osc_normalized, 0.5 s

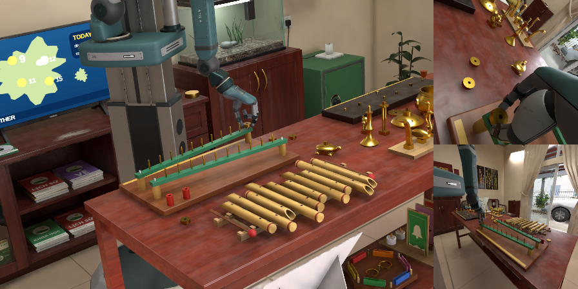R 41 453 872, 0 0 -100, -1 100 0, 11, tips 12 28 124, 18 64 125, 7 44 73. Base. Camera 1891 1069 1551, -87 -34 -36, -33 94 -10

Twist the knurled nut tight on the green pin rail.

[0.000, 0.000, 0.000, 0.000, 0.000, 0.000, 0.57, -0.028, -0.108, 0.019, 0.001, 0.108, 0.019, 0.000, 0.000, 0.000, 0.000, 0.000, 0.000]
